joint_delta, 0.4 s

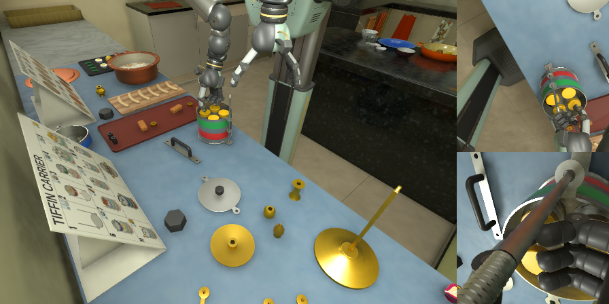R joints 100 8 -120 118 -65 -25 13, 451 -20 984, 36 3 -93, -93 -8 -36, 0, tips 0 0 145, 23 11 108, 0 11 108, -23 11 108. L joints 135 45 -127 123 -72 25 -53, 449 245 1182, -1 0 -100, 83 -56 0, 126, tips 0 85 139, 23 -84 140, 0 -84 140, -23 -84 140. Torso joints 865. Base. Camera 937 600 1456, -53 -53 -67, -72 69 2

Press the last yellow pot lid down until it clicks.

R474498484473521483475500t500500500i500501500m500501500r500500500 L497497498493501500495500t500500499i500499500m500500500r500500500 B500500500
